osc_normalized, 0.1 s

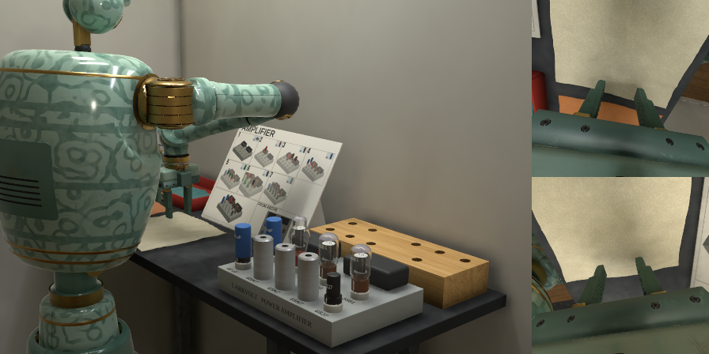R 295 -98 73, 1 0 -100, 91 -40 1, 46. L 356 40 75, 0 -1 -100, -92 40 0, 46. Base. Camera -1262 -1157 624, 86 44 -24, 46 -89 0

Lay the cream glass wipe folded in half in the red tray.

[-0.010, 0.006, -0.061, -0.001, 0.001, -0.030, 0.17, 0.003, -0.002, -0.062, 0.000, 0.001, -0.021, 0.17, 0.000, 0.000, 0.000]
